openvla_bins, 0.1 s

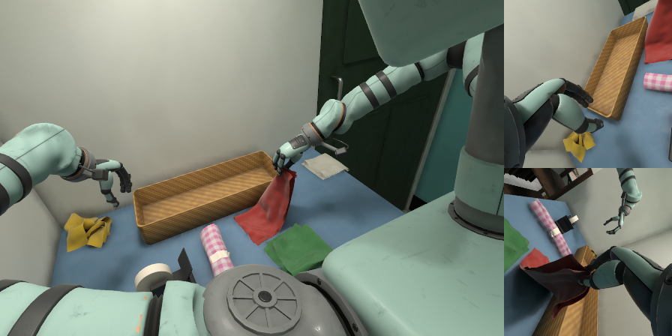R 80 8 734, -28 68 68, -90 7 -44, 0, tips 14 35 105, 19 44 106, 3 38 105. L -297 61 600, 9 83 56, -9 56 -82, 35, tips 13 -16 104, 18 -63 106, 4 -63 105. Base. Camera 1370, -8 -83 -56

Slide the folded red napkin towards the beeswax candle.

130 130 130 128 128 128 0 128 128 128 128 128 128 128 128 128 128 128 128 128 128 128 110 128 128 128 128 128 128 128 128 128 128 128 128
